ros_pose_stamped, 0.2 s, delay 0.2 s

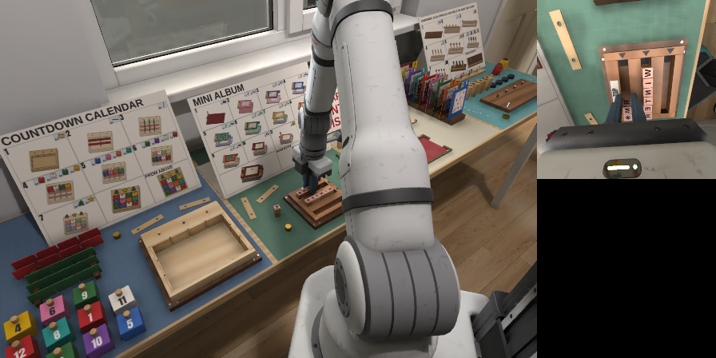R 216 -464 781, 0 -1 -100, -75 66 -1, 15. Base. Camera 133 238 1416, 21 -73 -65, -97 -26 -3
pose: {position: {x: 0.2160, y: -0.4643, z: 0.7806}, orientation: {x: 0.411, y: -0.912, z: 0.004, w: 0.001}}
gripper: {position: 0.0147}
base: {forward: 0.0000, left: 0.0000, turn_left: 0.000}

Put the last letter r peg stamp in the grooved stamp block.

pose: {position: {x: 0.2161, y: -0.4646, z: 0.7797}, orientation: {x: 0.410, y: -0.912, z: 0.005, w: 0.001}}
gripper: {position: 0.0267}
base: {forward: -0.0001, left: 0.0000, turn_left: 0.000}
